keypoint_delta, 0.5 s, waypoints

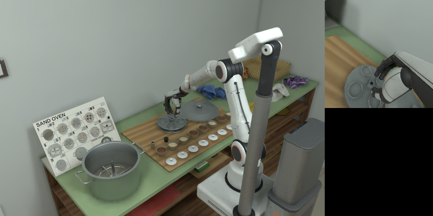R 43 1009 1625, 0 100 1, -63 -1 77, 36, tips 21 38 177, 34 95 178, 9 95 178, -14 57 94, -30 56 85. Base. Camera 1110, -1 51 86, 100 2 0

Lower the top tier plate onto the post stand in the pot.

R495541500498500502504502496t500500500i500500500m500500500r499500499l501500499 B500500500
